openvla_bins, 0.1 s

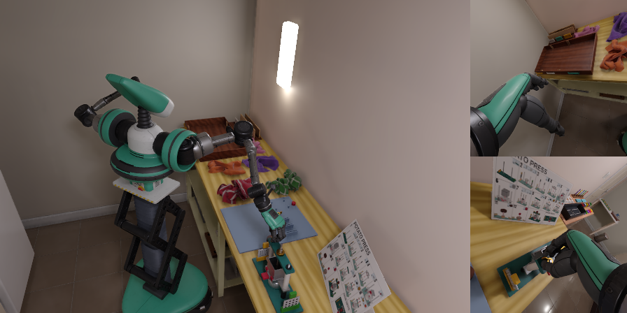R 174 340 1387, -4 86 52, 78 35 -52, 10, tips 15 36 124, 21 56 126, 3 66 125, -13 65 121, -28 57 110. L -500 -287 1970, -4 86 52, -50 43 -75, 96, tips 15 12 123, 21 -106 124, 4 -106 125, -13 -107 122, -28 -104 102. Base. Camera 2044, 4 -85 -52

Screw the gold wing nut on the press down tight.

128 128 128 128 128 128 78 128 125 128 128 133 128 128 130 128 128 130 128 128 131 128 128 128 128 128 128 128 255 128 128 128 128 128 128 128 128 128 128 128 128 128 128 128 128 128 128
